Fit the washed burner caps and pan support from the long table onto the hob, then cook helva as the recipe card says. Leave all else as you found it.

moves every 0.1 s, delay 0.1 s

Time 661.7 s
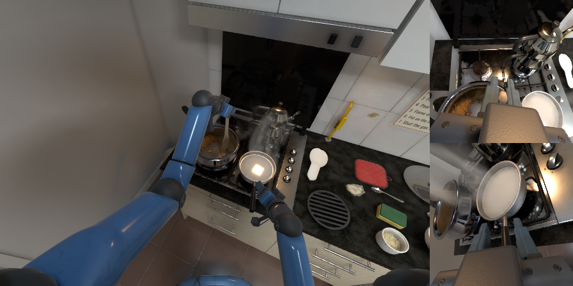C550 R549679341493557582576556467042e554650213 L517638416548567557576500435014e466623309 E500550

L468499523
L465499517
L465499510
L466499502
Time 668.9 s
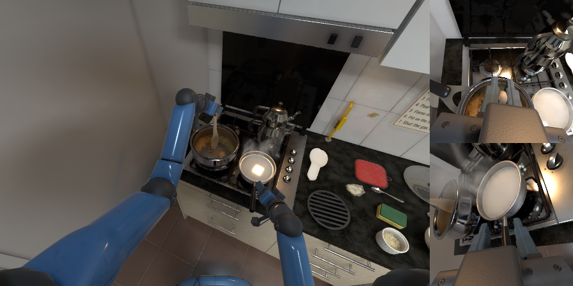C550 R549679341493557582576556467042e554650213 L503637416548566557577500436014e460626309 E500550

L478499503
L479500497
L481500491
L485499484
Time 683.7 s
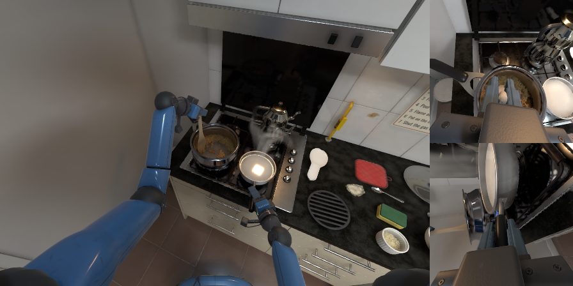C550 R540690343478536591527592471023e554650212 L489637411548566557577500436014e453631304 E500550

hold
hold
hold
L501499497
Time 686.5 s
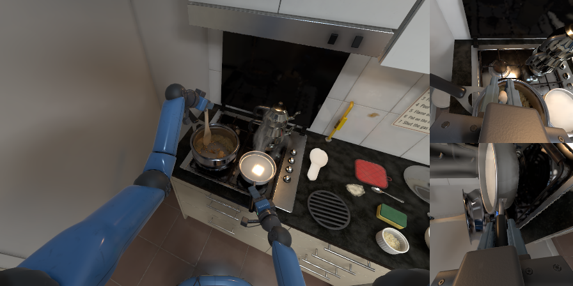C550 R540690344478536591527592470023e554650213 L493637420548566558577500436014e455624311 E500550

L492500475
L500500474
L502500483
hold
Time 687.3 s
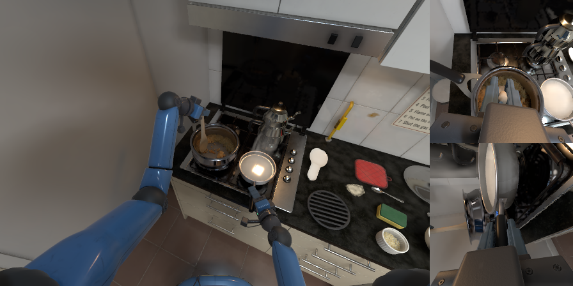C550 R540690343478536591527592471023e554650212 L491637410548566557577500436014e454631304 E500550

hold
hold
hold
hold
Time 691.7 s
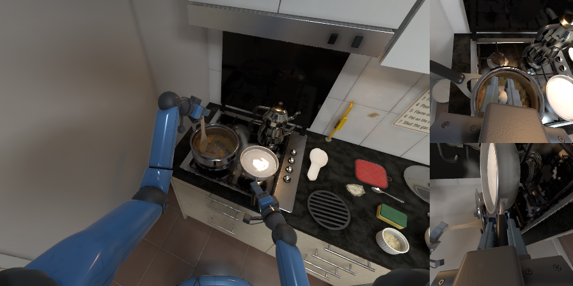C550 R541680343477533592525593473023e554649210 L491637410548566557577500436014e454631304 E500550

R495493500 L500499498
hold
hold
hold
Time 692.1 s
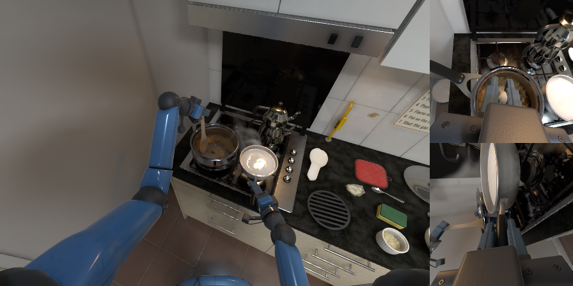C550 R540679343477532592525593474023e554649210 L492637410548566557577500436014e454631304 E500550

hold
hold
hold
hold
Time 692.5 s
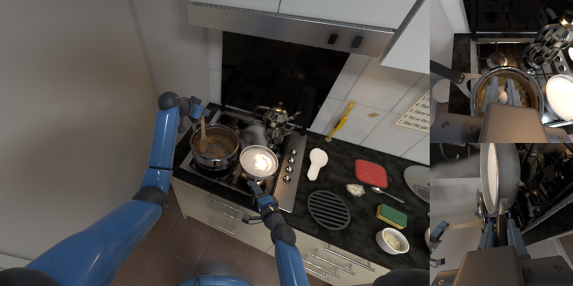C550 R540679343477532592525593474023e554649210 L492637410548566557577500436014e454631304 E500550

R498495499 L499498499
R498489499 L495498499500500498500
R498482500 L492498499500500497500
R498477500 L491499499500500496500
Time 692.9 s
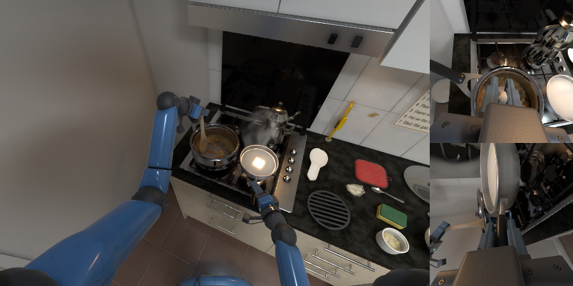C550 R540676343477532592525593473023e554649209 L490637410550565557577498436014e452632304 E500550

R497474499504499499500 L490499500500500496500
R497471499504498499500 L490499500499500497500
R498469499505498499500 L490498500499499497500
R499471499505497499500 L491498499500499496500
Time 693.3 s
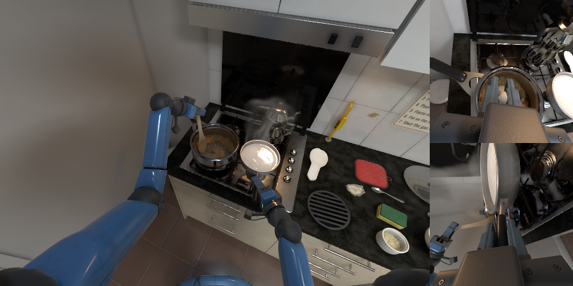C550 R540665343475532591526593474023e553649209 L486637411553563557577493436014e450632304 E500550

R499476499504497499500 L491499499500500496500
R497483499504496499500 L491499500500500496500
R492489499505495499500 L491499500500500497500
R485492499504493500500 L494500499500500498500
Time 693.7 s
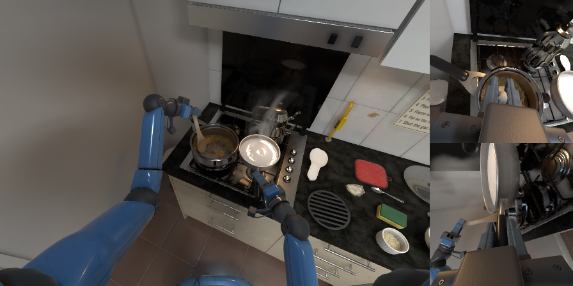C550 R538659343469532590527593476023e552649210 L482637411556560557576489436014e447632303 E500550

R478493500503490499500
R473493501503488499500
R471494502504488500500
R474495503504489500500
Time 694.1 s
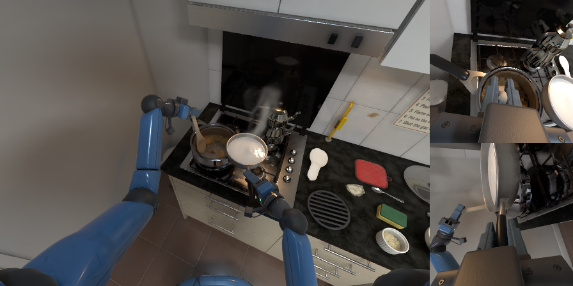C550 R528657343454533583531593481023e554651216 L481637411557559557576488436014e447632303 E500550

R477495502503491499500
R478493503501491500500
R477492503501491500500
R479491504501492500500
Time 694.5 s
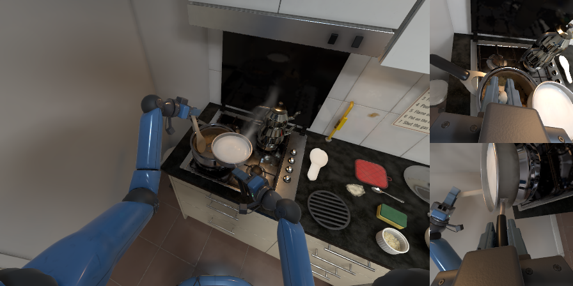C550 R516656345442537573535592482023e555653223 L481637411557559557576488436014e447632303 E500550

R481491504499493500500
R485490504498494500500
R489490504499496499500
R494489503498498499500
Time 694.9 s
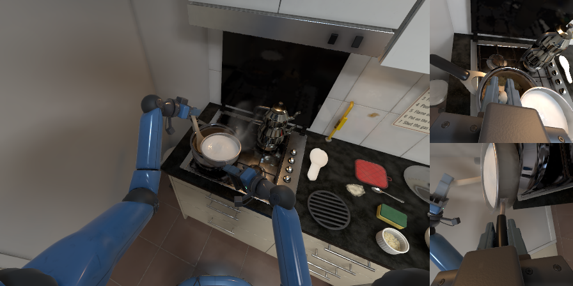C550 R511654347438545564539589476023e555655233 L481637411557559557576488436014e447632303 E500550

R498488501497500499500
R500487502497500498500
R499488503496499498500
R498489503497499498500
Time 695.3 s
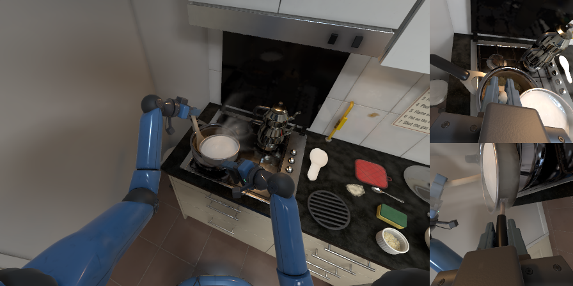C550 R510650348440555558543584466023e554655244 L481637411557559557576488436014e447632303 E500550

R499491503499500499500
R499492502500500500500
R500493501501500501500
R500493501502500501500
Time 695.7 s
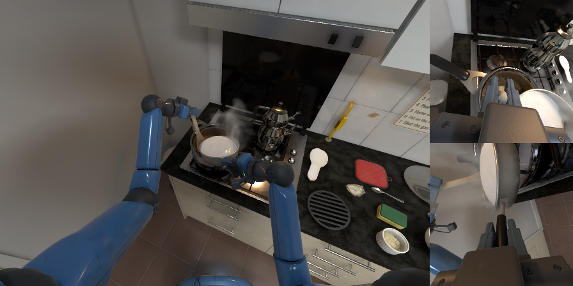C550 R510648349441560554545580461023e553655250 L481637411557559557576488436014e447632303 E500550

R500494501501500501500
R499494501501500501500
R499495501501500501500
R499495501501500500500
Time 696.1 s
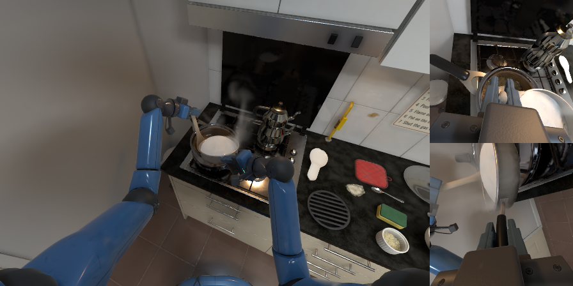C550 R510647350441562552545579458023e553654253 L481637411557559557576488436014e447632303 E500550

R500494501501500500500
R501494501501499500500
R502494502501499499500
R504494503501499498500
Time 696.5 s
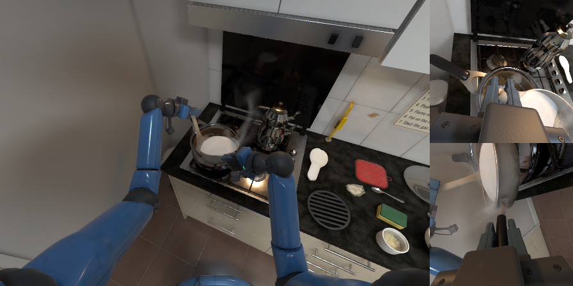C550 R510645351442565549547576455023e552654258 L481637411557559557576488436014e447632303 E500550

R506495503501499497500
R507496504502498496500
R508497504503497495500
R512498506505497494500
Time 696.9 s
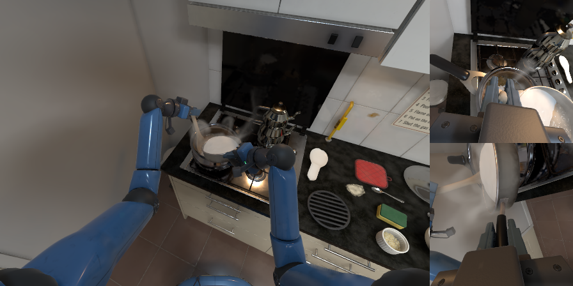C550 R513645353446570547554572456023e552653263 L481637411557559557576488436014e447632303 E500550

R515499508506496492500
R517499511506495490500
R516498513506495489500
R513498514506495489500
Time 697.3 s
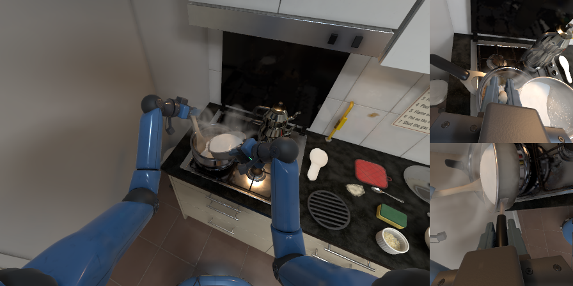C550 R520645358454575547567564464023e552651268 L481637411557559557576488436014e447632303 E500550

R511498514506495488500
R508497513507495488500
R506498511507494489500
R505498511507494489500
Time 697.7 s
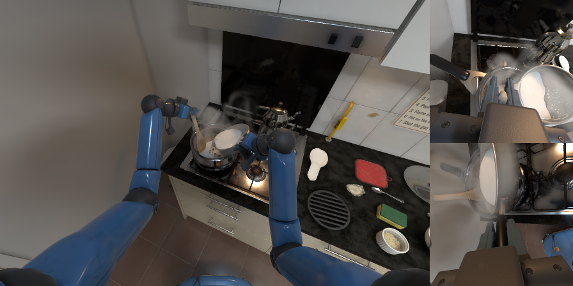C550 R524645364464580549581552474023e551649274 L481637411557559557576488436014e447632303 E500550

R504499510507495488500
R501498509507495488500
R498497509507494488500
R497496507506494487500
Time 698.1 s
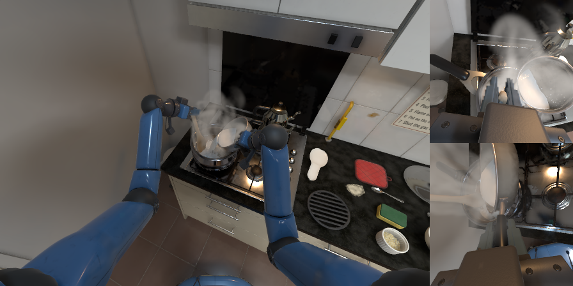C550 R525645369476581553591537484023e548648277 L481637411557559557576488436014e447632303 E500550

R495496505506495486500
R493495504506494485500
R492495503506494485500
R491495503506494485500
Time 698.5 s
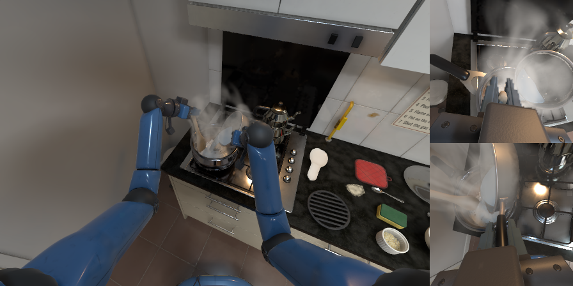C550 R522644371491582557599516494023e544647278 L481637411557559557576488436014e447632303 E500550

R490496502506494485500
R490497501506494484500
R489497500506494483500
R488497499506494483500
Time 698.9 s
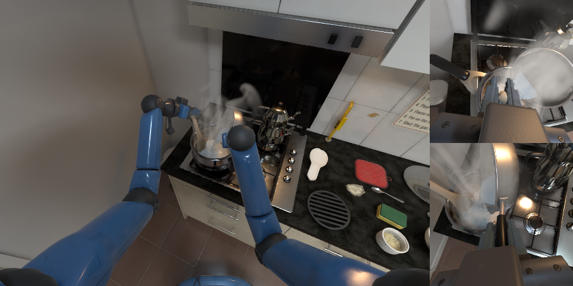C550 R518643372506577563599490503023e539647277 L481637411557559557576488436014e447632303 E500550

R488498498506493483500
R489499497505493483500
R489499497505494483500
R488499497506495483500
